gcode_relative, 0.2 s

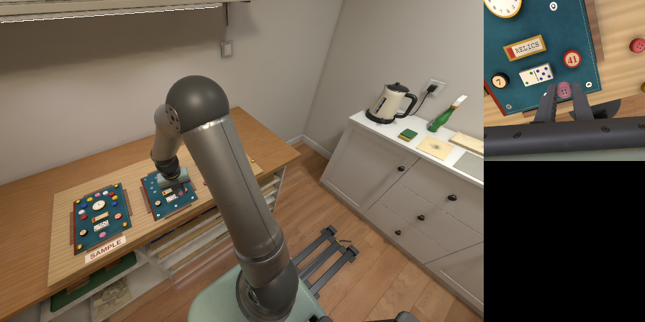R 502 83 68, 1 -1 -100, -21 -98 0, 20. Base. Camera -1 105 700, 58 -39 -72, -56 -83 0

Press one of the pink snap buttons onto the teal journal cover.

G91 G1 X-14.0 Y27.7 Z-2.4 A0.0 B0.0 C0.0 S0.0
